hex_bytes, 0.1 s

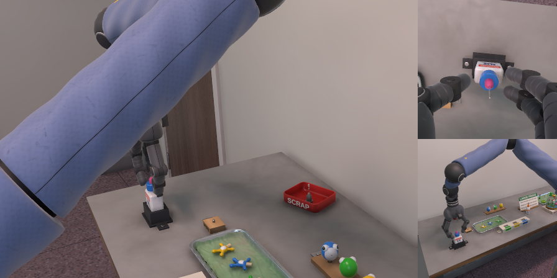R -171 542 1181, 0 100 0, -38 0 92, 49, tips 0 -36 176, 15 36 178, -15 36 178. Camera 638, -3 36 93, 100 9 0

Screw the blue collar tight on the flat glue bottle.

7FF8017DB800800800AC2800800800800800800800800800
